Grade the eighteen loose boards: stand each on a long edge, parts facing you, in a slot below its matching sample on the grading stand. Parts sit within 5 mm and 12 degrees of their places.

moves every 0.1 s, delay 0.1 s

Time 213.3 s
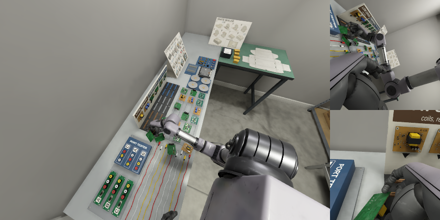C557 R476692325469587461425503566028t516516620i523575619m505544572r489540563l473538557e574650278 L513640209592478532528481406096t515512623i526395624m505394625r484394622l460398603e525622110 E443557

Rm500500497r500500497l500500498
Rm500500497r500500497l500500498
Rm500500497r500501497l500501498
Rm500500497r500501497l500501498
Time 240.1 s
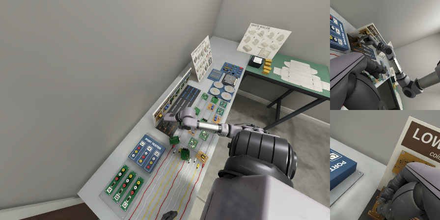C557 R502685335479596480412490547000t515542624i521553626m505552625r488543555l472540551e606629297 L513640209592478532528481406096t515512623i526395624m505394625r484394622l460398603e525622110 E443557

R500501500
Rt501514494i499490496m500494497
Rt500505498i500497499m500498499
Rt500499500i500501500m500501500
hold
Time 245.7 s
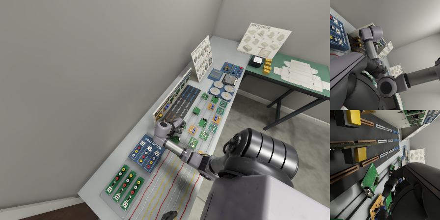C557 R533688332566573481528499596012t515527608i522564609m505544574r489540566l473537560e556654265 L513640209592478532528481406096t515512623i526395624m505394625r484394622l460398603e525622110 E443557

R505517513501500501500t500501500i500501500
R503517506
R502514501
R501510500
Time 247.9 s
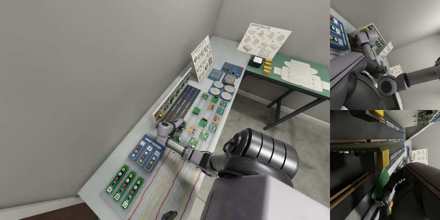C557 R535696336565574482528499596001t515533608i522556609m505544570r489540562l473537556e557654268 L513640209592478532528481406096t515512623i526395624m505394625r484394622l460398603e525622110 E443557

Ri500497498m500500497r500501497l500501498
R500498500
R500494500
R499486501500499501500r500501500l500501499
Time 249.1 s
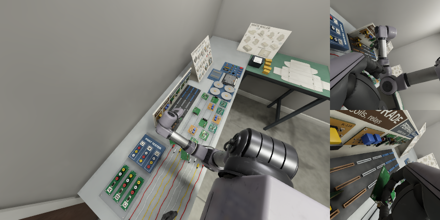C557 R525673345536593497522495597002t515533609i522556609m505545565r488542558l472539553e562653273 L513640209592478532528481406096t515512623i526395624m505394625r484394622l460398603e525622110 E443557

Rr500501500
Rm500500501r500500501
hold
hold
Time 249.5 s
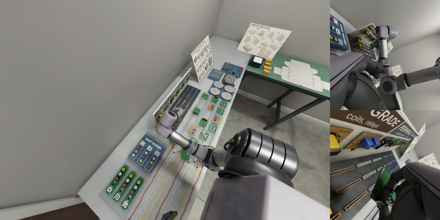C557 R524672345535594498522494597002t516534608i522556609m505545564r488543557l472540552e562653273 L513640209592478532528481406096t515512623i526395624m505394625r484394622l460398603e525622110 E443557

R501501500
hold
hold
hold
B500500498
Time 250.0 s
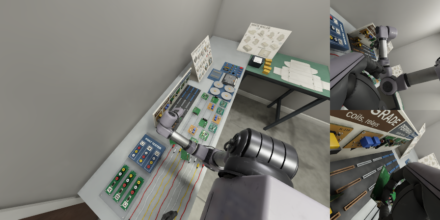C557 R524673345535594498522494597002t516534608i522556609m505545565r488542557l472540552e563653273 L513640209592478532528481406096t515512623i526395624m505394625r484394622l460398603e525622110 E443557

B498498489
B494495474
B490492458
R502500501 B487490445
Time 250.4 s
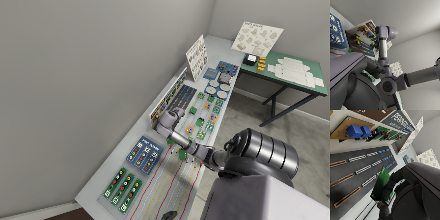C557 R524673345535594498522494597002t516534608i522556609m505545565r488542557l472540552e561653274 L513640209592478532528481406096t515512623i526395624m505394625r484394622l460398603e526622110 E443557

B486489436
B486488435
B486489437
B488490447
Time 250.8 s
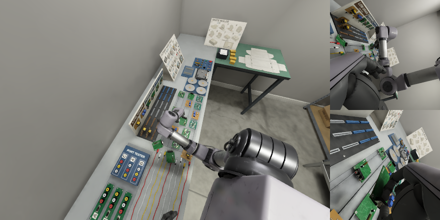C557 R524673345535594497522494597002t516534608i522556609m505545565r488542557l472540552e560653274 L513640209592478532528481406096t515512623i526395624m505394625r484394622l460398603e527622110 E443557

B491493460
B495496477
hold
hold
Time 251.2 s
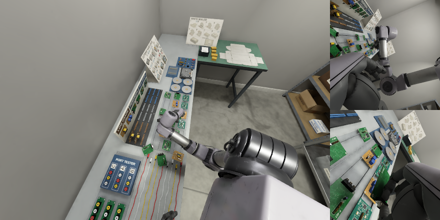C557 R525673345535594498522494597002t516534608i522556609m505545565r488542557l472540552e563653274 L513640209592478532528481406096t515512623i526395624m505394625r484394622l460398603e525622110 E443557

hold
hold
hold
R490490506501500508500
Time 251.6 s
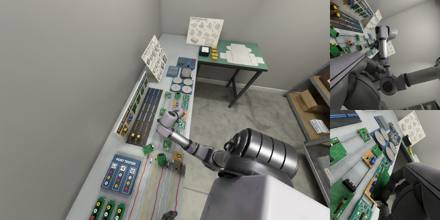C557 R524673345535594498522494597002t516534608i522556609m505545565r488542557l472540552e563653274 L513640209592478532528481406096t515512623i526395624m505394625r484394622l460398603e525622110 E443557

R478483512502500517500
R466488519503500522500
R458498522503500524500
R454505523503500525500i500496498l500499501
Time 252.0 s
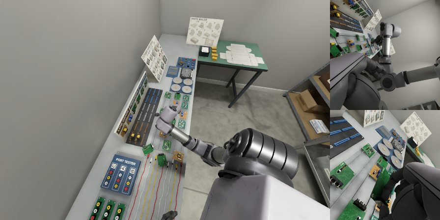C557 R512669351510599501523497597002t516534608i522556609m505545565r488542557l472540552e561652279 L513640209592478532528481406096t515512623i526395624m505394625r484394622l460398603e525622110 E443557

R454509524503500525500t501505498i500495498l500499500
R455511524503500524500t501506497m500500499r500500499l500500499
R454512523503500524500t501507497i500494497m500500498
R453514523503500524500t501508496i500493496r500501499l500501499
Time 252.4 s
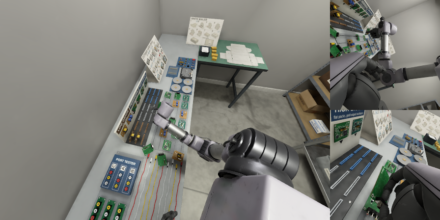C557 R491672362475597504524502597002t516534608i522556610m505545564r488542557l472539552e558651284 L513640209592478532528481406096t515512623i526395624m505394625r484394622l460398603e525622110 E443557

R453516523503500525500i499492495
R454517523503500526500
R456517522504501526500
R463518519504501526500
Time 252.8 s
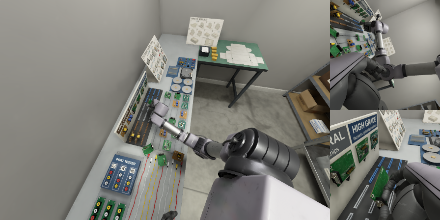C557 R469678372441581508522507597002t515534608i522556610m505545563r488543556l472540551e552650288 L513640209592478532528481406096t515512623i526395624m505394625r484394622l460398603e525622110 E443557

R471517515503500525500
R484511508502500516500
hold
Rt501507497i499493496
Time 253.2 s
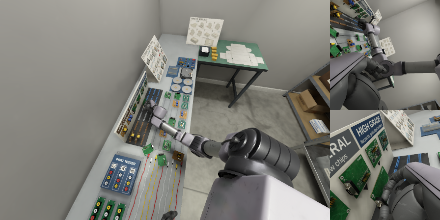C557 R458683378421561511520509597002t515534608i522556610m505545563r488543556l472540551e547649289 L513640209592478532528481406096t515512623i526395624m505394625r484394622l460398603e525622110 E443557

Rt501504498i500496498
R499502500m500500501
R494509502498499500500r500499501l500500501
R490516504496498501500l500499501
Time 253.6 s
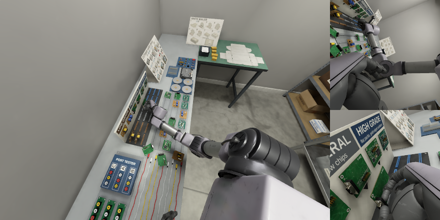C557 R457684378421561511520509597002t515534608i522556610m505545563r488543556l472540551e547649289 L513640209592478532528481406096t515512623i526395624m505394625r484394622l460398603e525622110 E443557

R492516503m500500501r500499501
R497514500
R499511498
R499508498499500500500
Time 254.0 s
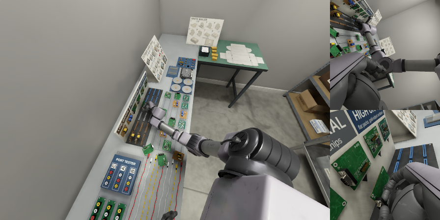C557 R455691378420560507519513597002t515534608i522556610m505545564r488542557l472539552e543648291 L513640209592478532528481406096t515512623i526395624m505394625r484394622l460398603e525622110 E443557

R499505500495500501500
R500504502492500502500
hold
hold
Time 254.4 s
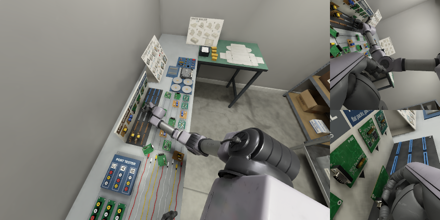C557 R454693378419559503518520596002t515534608i522556610m505545565r488542557l472539552e542648292 L513640209592478532528481406096t515512623i526395624m505394625r484394622l460398603e525622110 E443557

hold
hold
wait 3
Rt501502499i500498499
Rt500501500i500499500
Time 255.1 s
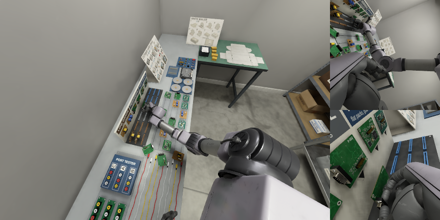C557 R454693378419559503518520596002t515534608i522556610m505545565r488542557l472539552e542648292 L513640209592478532528481406096t515512623i526395624m505394625r484394622l460398603e525622110 E443557

Rt500499500i500501500
hold
Rt500498500i500502500
Rt500498500i500502500
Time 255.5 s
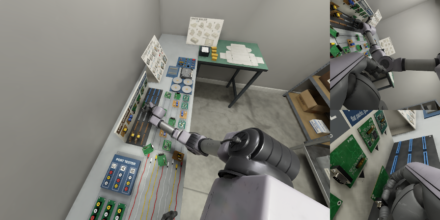C557 R454693378419559503518520596003t515533608i522557610m505545565r488542557l472539552e542648292 L513640209592478532528481406096t515512623i526395624m505394625r484394622l460398603e525622110 E443557

Rt500495500i500505500
Rt500497500i500505500m500499505r500499504l500499504
R500499500t500499500m500499507r500499505
Rm500499507r500499506l500499505
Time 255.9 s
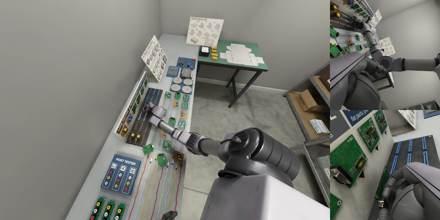C557 R454693378419559503518520596009t515529608i522562610m505544568r488541560l473539554e542648292 L513640209592478532528481406096t515512623i526395624m505394625r484394622l460398603e525622110 E443557

R502498499500499499500m500500504r500499505l500499504
R507494498500497499500m500500503
R515491498503490495500
R523490497507480489500r500500501
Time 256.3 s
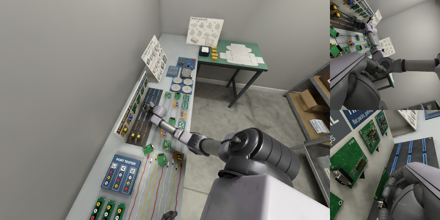C557 R458690377422562498512518598009t515529608i522563610m505544574r489540565l473537559e547648293 L513640209592478532528481406096t515512623i526395624m505394625r484394622l460398603e525622110 E443557

R526489495510471486500
R529491493511466484500
R531492493512464482500
R532494493512463481500
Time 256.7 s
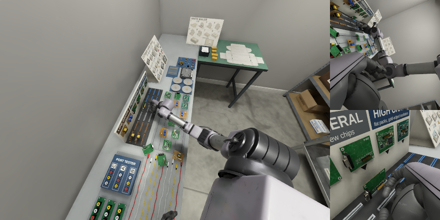C557 R469688374441578480475505597009t515529608i522563610m505544574r489540566l473537559e559646299 L513640209592478532528481406096t515512623i526395624m505394625r484394622l460398603e525622110 E443557

R532495492511463481500
R532496492511464482500
R532497492512464483500
R531498493512465485500
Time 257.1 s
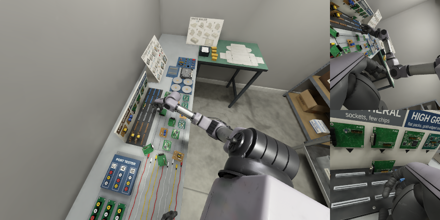C557 R485686370479594474428503570009t515529608i522563610m505544574r489540566l473537559e571639309 L513640209592478532528481406096t515512623i526395624m505394625r484394622l460398603e525622110 E443557

R529498493514465492500
R528499493516465503500
R528500493516465510500
R527500494516465513500
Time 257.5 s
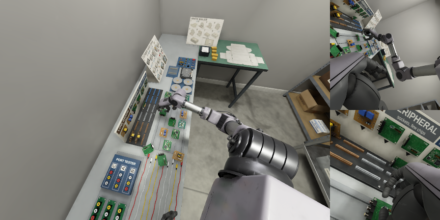C557 R498686368494599491403496523009t515529608i522563610m505544574r489540566l473537559e583631315 L513640209592478532528481406096t515512623i526395624m505394625r484394622l460398603e525622110 E443557

R525500495516467513500
R523500496515469512500
R522501496514470511500
R520501497514470511500
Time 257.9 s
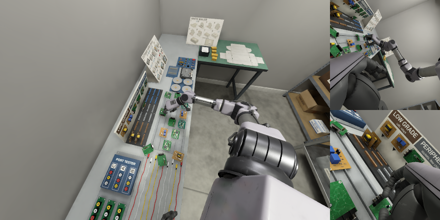C557 R508686365477597507406480471009t515529608i522563610m505544574r489540566l473537559e598615322 L513640209592478532528481406096t515512623i526395624m505394625r484394622l460398603e525622110 E443557

R520501497515468512500
R520502497515466512500
R517503498515467512500
R512504498514469511500
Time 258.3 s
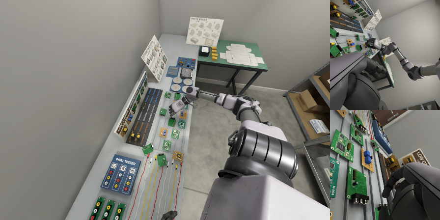C557 R515686364454588512437477426009t515529608i522563610m505544574r489540566l473537559e598610325 L513640209592478532528481406096t515512623i526395624m505394625r484394622l460398603e525622110 E443557

R508503499510477508500
R503502500505490504500
R501501500501498500500
R501501500
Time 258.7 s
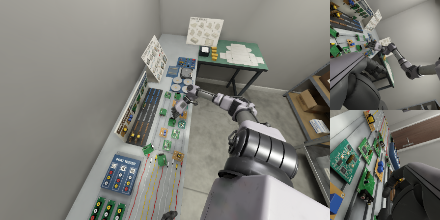C557 R518686363443582509461483410009t515529608i522563610m505544574r489540566l473537559e595613326 L513640209592478532528481406096t515512623i526395624m505394625r484394622l460398603e525622110 E443557

hold
R498505496500500500500t500498500i500503500
R493512488
R492518486
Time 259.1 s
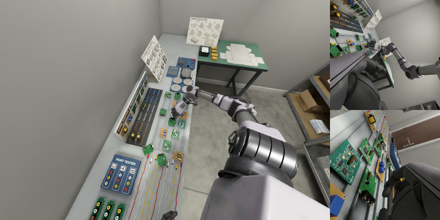C557 R517688362443582509461483410010t515529608i522564610m505544574r489540566l473537559e594614325 L513640209592478532528481406096t515512623i526395624m505394625r484394622l460398603e525622110 E443557

R495519490
R498516497
R500513500
R500508500
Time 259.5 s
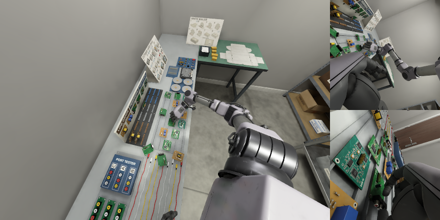C557 R515696358443582509461482410012t515528608i523566610m505544574r489540566l473537559e592620321 L513640209592478532528481406096t515512623i526395624m505394625r484394622l460398603e525622110 E443557

R500504500
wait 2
R500500500
Rt500505500i499496499
Rt500506500i499494499
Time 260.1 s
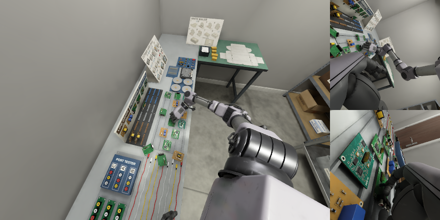C557 R515697358443582509461482410012t515528608i523566610m505544574r489540566l473537559e590622321 L513640209592478532528481406096t515512623i526395624m505394625r484394622l460398603e525622110 E443557

hold
Ri499495500
Rt500497500i500500501
Rt501500499i500498499m500500499r500500499
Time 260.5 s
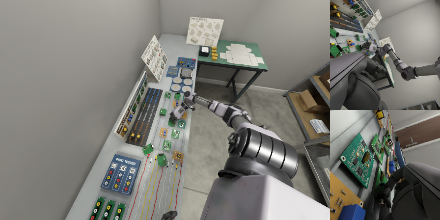C557 R515697358443582509461482410004t515533609i522560610m505544574r489540566l473537559e590622321 L513640209592478532528481406096t515512623i526395624m505394625r484394622l460398603e525622110 E443557

Rt501504497i499495497m500500497r500500497l500500498
Rt501509496i499491495
Rt501508497i499492496m500500497r500500497l500500497
Rm500500497r500500497
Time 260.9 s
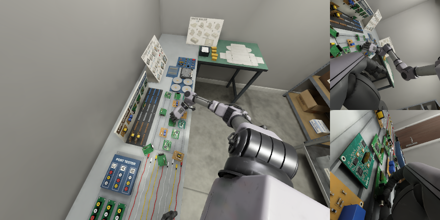C557 R515697358443582509461482410003t515533607i522558609m505544571r489540563l473537557e590622321 L513640209592478532528481406096t515512623i526395624m505394625r484394622l460398603e525622110 E443557

Rm500500497r500500497l500500498
Rm500500497r500500497l500500498
Rm500500497r500501497l500500498
R500498500
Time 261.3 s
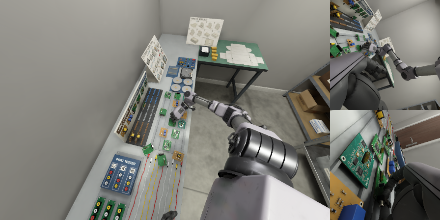C557 R515697358443582509461482410003t515533608i522558609m505544568r489540560l473538555e590622321 L513640209592478532528481406096t515512623i526395624m505394625r484394622l460398603e525622110 E443557

R500493500m500500497r500501498l500501498
R499490500498505498500
R497489501495514494500
R494489500492523490500m500501498r500501499l500501499
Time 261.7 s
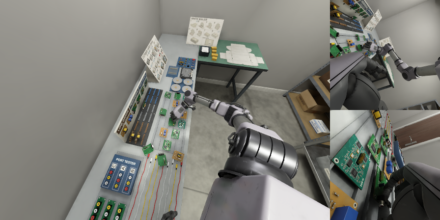C557 R515695358444583510458482411003t515533608i522558609m505544564r488541557l473538552e593620321 L513640209592478532528481406096t515512623i526395624m505394625r484394622l460398603e525622110 E443557

R490489500489530487500
R487489500488533486500
R485491500489531488500r500501499l500501499
R485492499490529489500
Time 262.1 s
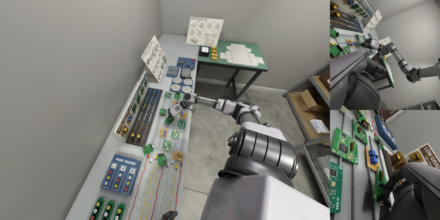C557 R512690359467593515423482439004t515533608i522558609m505545563r488542556l472539552e600614321 L513640209592478532528481406096t515512623i526395624m505394625r484394622l460398603e525622110 E443557

R484492498490528489500
R481492498490530488500
R478492499489532487500
R475491499488535485500
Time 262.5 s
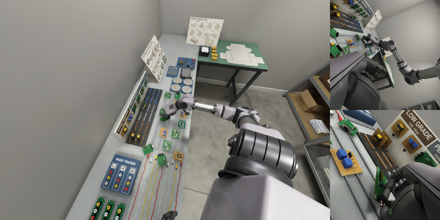C557 R506687358489599510402491480004t515533608i522558609m505545562r488543555l472540551e598621316 L513640209592478532528481406096t515512623i526395624m505394625r484394622l460398603e525622110 E443557

R474491499487536484500
R472492499487536485500
R471492499488537485500
R471494497489536494500
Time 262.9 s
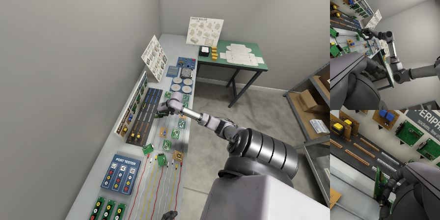C557 R495683357511599489407514533004t515533608i522558609m505545562r488543555l472540551e578638308 L513640209592478532528481406096t515512623i526395624m505394625r484394622l460398603e525622110 E443557

R471498496493536508500
R473502496497536517500
R472503496499535521500
R469503496500535522500
